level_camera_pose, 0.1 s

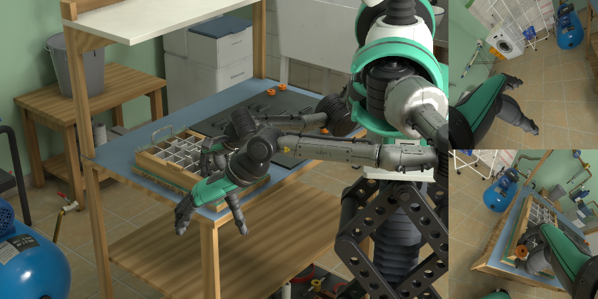R -52 941 1620, 0 100 1, -64 0 77, 35, tips 15 22 124, 24 72 125, 7 72 125, -10 40 66, -21 39 59. L -43 764 1135, 0 100 0, 98 0 -22, 96, tips 15 12 123, 21 -106 124, 4 -106 125, -13 -107 122, -28 -104 102. Base. Camera 1833, -1 47 88, 100 3 0
R487735655500600501436500577035t500500500i500500500m500500500r500500500l500500500 L489691534500600500598500478096t500500500i500500500m500500500r500500500l500500500 B500500500

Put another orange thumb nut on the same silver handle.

R487733655500600501436500577035t499500500l500500499
